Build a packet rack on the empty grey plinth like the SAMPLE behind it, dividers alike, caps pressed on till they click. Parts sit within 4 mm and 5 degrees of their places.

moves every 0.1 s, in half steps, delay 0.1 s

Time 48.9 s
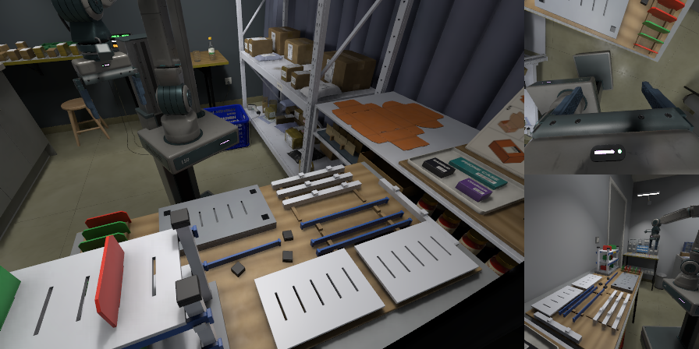C539 R406569403500600499428499431110e412498489

hold
B499500504
B497500514
B493500529
B489500545
R502500501 B486499558
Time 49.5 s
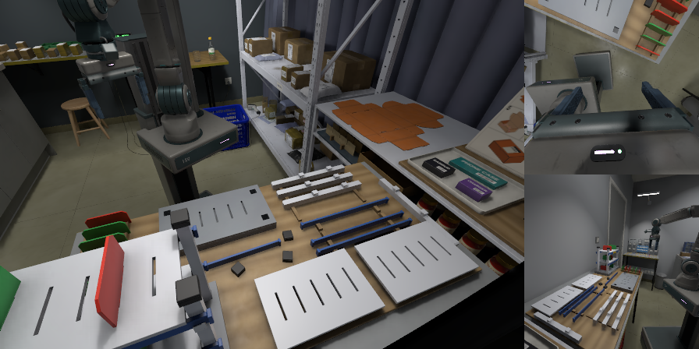C539 R409569404500600499431499427110e411498490

B484499569
R502500501 B482499576
B481499579
B481498582
B481498581
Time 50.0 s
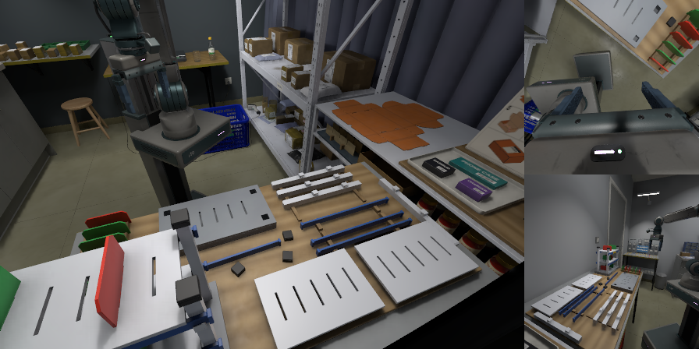C539 R424569415500600499454499411110e403498499

B482498577
B483499567
B486499557
B489499545
B493499533
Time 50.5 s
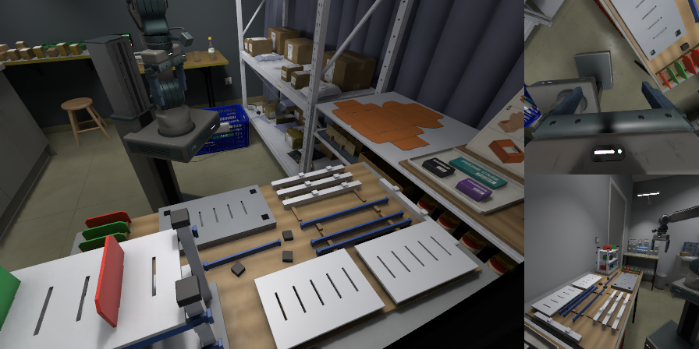C539 R434569426500600499473499404110e396498503

R501500498 B496500517
B502500506
R499500497 B513500504
B527500510
B541500518
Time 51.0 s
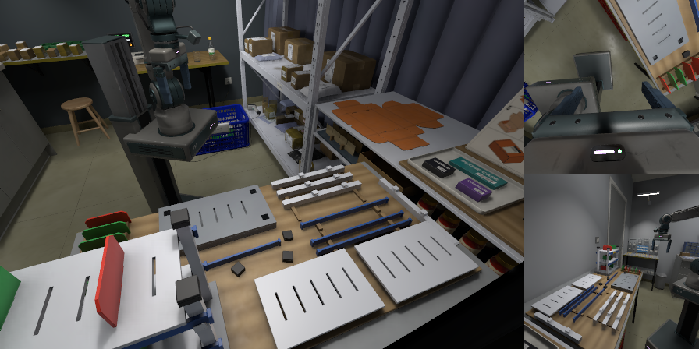C539 R438569428500600499478499402110e395498503

B553501524
B561501527
R504500501 B566502528
B568502528
B567502527
